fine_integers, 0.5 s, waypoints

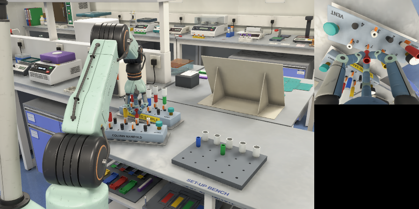R 534 301 118, 0 1 -100, -24 97 1, 11, tips 0 -12 146, 11 7 145, -13 7 146. Base. Camera -403 -520 635, 74 56 -37, 59 -81 -4
53360,30065,11790,-3750,31156,102,1060,0,-1196,14553,1084,723,14511,-1338,657,14555,0,0,0

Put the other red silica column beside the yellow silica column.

53409,30032,11840,-3746,31127,158,2133,0,-1747,14595,1600,984,14589,-1851,921,14632,-39,13,0
